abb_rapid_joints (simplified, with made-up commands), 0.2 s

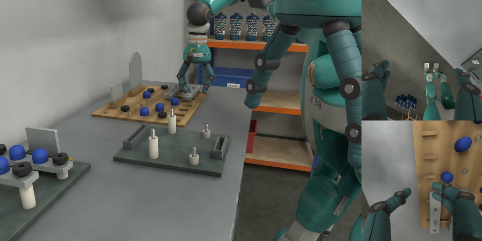R joints 114 123 -111 136 92 -73 74, 280 -418 917, 1 0 -100, 76 -65 1, 42, tips 0 -31 146, 12 29 146, -12 29 146. L joints 134 69 -106 92 -61 84 -47, 507 232 1076, 0 0 -100, 0 -100 0, 126, tips 0 75 145, 12 -74 147, -12 -74 147. Torso joints 450. Base. Camera 736 435 1180, -40 -84 -36, -91 42 2
T_ROB_R: MoveAbsJ [113.8,122.9,-111.4,136.1,92.2,-72.8,73.9], v10, fine, tool0;
T_ROB_R: g_MoveTo 42.1;
T_ROB_R: Set_thumb [0.0,-30.5,145.6];
T_ROB_R: Set_index [11.5,28.7,146.1];
T_ROB_R: Set_middle [-11.5,28.8,146.3];
T_ROB_L: MoveAbsJ [133.5,69.3,-106.3,92.0,-60.9,84.2,-46.9], v10, fine, tool0;
T_ROB_L: g_MoveTo 126.1;
T_ROB_L: Set_thumb [0.0,75.1,145.4];
T_ROB_L: Set_index [11.5,-74.0,146.6];
T_ROB_L: Set_middle [-11.5,-74.0,146.5];
Set_torso [449.7];
Set_base [0.0,0.0,0.0];

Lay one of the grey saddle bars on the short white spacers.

T_ROB_R: MoveAbsJ [112.4,130.3,-111.5,131.3,93.4,-74.1,61.5], v300, fine, tool0;
T_ROB_R: Set_index [11.5,28.8,146.0];
T_ROB_R: Set_middle [-11.5,28.9,146.2];
T_ROB_L: MoveAbsJ [133.5,69.3,-106.3,91.9,-60.9,84.2,-46.9], v10, fine, tool0;
Set_base [0.1,-0.1,0.0];
